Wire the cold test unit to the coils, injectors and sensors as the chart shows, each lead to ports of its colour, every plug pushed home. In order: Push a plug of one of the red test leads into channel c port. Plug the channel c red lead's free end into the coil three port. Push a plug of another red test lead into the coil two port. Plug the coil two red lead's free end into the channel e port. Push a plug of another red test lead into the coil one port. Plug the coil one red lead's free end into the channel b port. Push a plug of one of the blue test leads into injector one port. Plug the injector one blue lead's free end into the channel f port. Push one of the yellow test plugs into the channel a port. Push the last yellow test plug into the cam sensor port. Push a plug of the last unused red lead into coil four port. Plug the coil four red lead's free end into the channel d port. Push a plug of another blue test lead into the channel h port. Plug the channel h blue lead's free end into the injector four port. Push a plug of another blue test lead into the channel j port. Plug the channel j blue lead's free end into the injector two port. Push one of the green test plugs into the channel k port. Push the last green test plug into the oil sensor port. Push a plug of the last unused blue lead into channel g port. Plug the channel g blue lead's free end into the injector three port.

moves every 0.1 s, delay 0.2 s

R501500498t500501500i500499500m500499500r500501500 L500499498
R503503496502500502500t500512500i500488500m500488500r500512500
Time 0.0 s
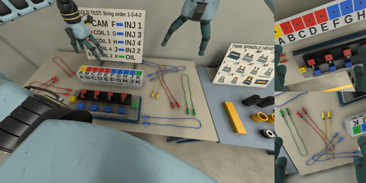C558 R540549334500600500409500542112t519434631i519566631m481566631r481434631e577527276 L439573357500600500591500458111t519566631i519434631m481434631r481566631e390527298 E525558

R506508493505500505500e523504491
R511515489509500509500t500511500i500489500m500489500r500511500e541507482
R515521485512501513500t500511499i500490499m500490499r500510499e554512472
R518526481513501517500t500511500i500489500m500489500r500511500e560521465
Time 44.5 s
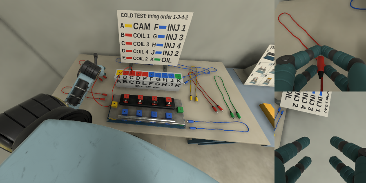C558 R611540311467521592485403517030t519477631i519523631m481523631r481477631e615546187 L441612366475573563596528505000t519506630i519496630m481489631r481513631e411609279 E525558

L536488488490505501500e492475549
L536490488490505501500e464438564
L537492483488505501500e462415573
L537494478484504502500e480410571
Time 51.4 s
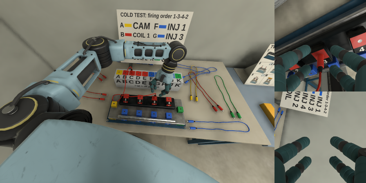C558 R611539310467521592485403517030t519477631i519523631m481523631r481477631e614546187 L529607327482595475583500444029t519523631i519477631m481477631r481524631e462556333 E525558

L515463523e524478493
L515463523e526472491
L514465522e525471489
L510475515
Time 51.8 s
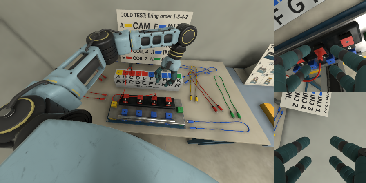C558 R611540310467521592485403517030t519477631i519523631m481523631r481477631e614546186 L534596334482595474583500444029t519523631i519477631m481477631r481524631e469549331 E525558

hold
L500495502
hold
hold
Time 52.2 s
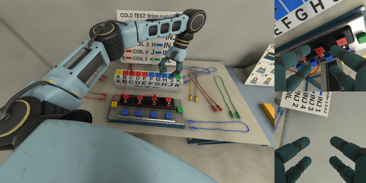C558 R611540310467521592485403517030t519477631i519523631m481523631r481477631e614546186 L537590338482595475583500444029t519523631i519477631m481477631r481524631e474544329 E525558

hold
L498499500
L495499503500501499500
L488498510500502498500
L479497519500503497500e483495506
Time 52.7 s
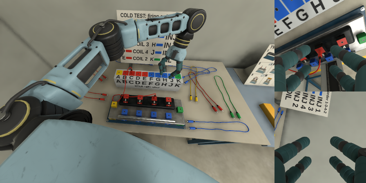C558 R611540310467521592485403517030t519477631i519523631m481523631r481477631e614546186 L537590338482595475582500443029t519523631i519477631m481477631r481524631e473544329 E525558

L470495528501504496500e475492508
L460493536501505495500e466491509
L449491542501506494500e458492510
L438491545501507493500e449491509
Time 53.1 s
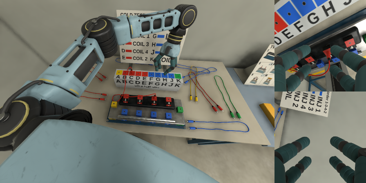C558 R611540310467521592485403517030t519477631i519523631m481523631r481477631e614546186 L528589347485596476580497440029t519523631i519477631m481477631r481524631e465541331 E525558

L427490546501509492500e441492506
L417491543501510491500e432490500
L408492538501511489500e425493494
L401494531501512488500e421497487
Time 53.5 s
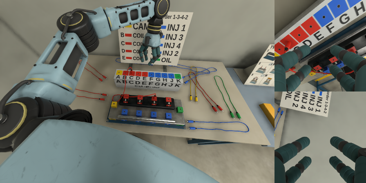C558 R611540310467521592485403517030t519477631i519523631m481523631r481477631e614546186 L506586362492597478573490433029t519523631i519477631m481477631r481524631e445539334 E525558

L396497522501513486500e418501478
L394502511501514485500e418504468
L396508499502515483500e420510459
L401513487502515481500e424518450
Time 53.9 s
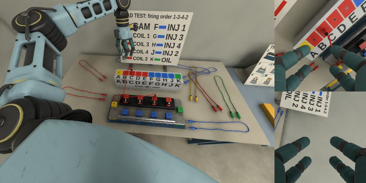C558 R611540310467521592485403517030t519477631i519523631m481523631r481477631e614546186 L469585372507598479558479421029t519523631i519477631m481477631r481524631e417538327 E525558

L410519476503516479500e431525443
L421523466504516476500
L436525458505516474500
L451524451506515470500e461540431
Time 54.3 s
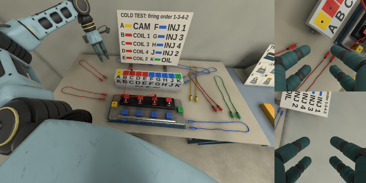C558 R611540310467521592485403517030t519477631i519523631m481523631r481477631e615546186 L443590366526595480539471413029t519523631i519477631m481477631r481524631e393546309 E525558

L467522446506514467500e471544431
L482519445507514465500e482547435
L495516448509513464500e492547440
L504512453511511465500e500546445
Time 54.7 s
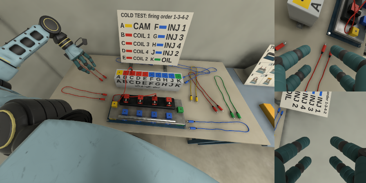C558 R611540311467521592485403517030t519477631i519523631m481523631r481477631e615546187 L430598349555581480512469406029t519523631i519477631m481477631r481524631e381560286 E525558

L510509458513509466500e507544452
L513505464513508469500e511539457
L514502470513506473500e513534465
L514500476512504477500e513527472
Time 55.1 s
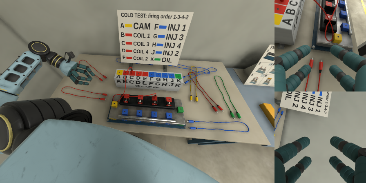C558 R611540311467521592485403517030t519477631i519523631m481523631r481477631e615546187 L432601335580557483491483402029t519523631i519477631m481477631r481524631e382575268 E525558

L512499482510503482500e512522479
L509499487507502486500
L506499492504501492500
L503500496502501496500
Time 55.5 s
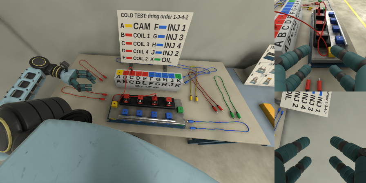C558 R611540311467521592485403517030t519477631i519523631m481523631r481477631e615546187 L437600328591538485485499401029t519523631i519477631m481477631r481524631e386583260 E525558

hold
hold
hold
L499517499e495491500
